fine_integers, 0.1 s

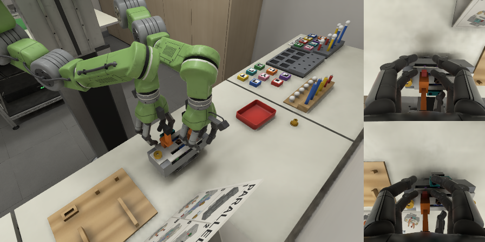R 460 8 103, 0 0 -100, -1 100 0, 27, tips 18 -22 147, 18 22 146, -18 22 147, -18 -22 147. L 570 85 102, 0 0 -100, 1 -100 0, 28, tips 18 22 147, 18 -21 147, -18 -22 147, -18 22 147. Base. Camera 857 -203 582, -56 45 -69, 66 75 -6
45965,797,10273,-145,31389,34,2730,1842,-2175,14676,1842,2155,14617,-1842,2179,14653,-1842,-2178,14653,57048,8524,10156,31387,144,-29,2781,1842,2247,14661,1842,-2134,14667,-1842,-2198,14685,-1842,2197,14685,0,0,0

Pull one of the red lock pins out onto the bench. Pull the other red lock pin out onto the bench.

45966,803,10275,-145,31391,34,1848,1842,-1684,14675,1842,1747,14616,-1842,1672,14657,-1842,-1672,14657,57044,8527,10162,31386,143,-26,1795,1842,1749,14661,1842,-1627,14666,-1842,-1587,14684,-1842,1587,14683,-7,-16,-3
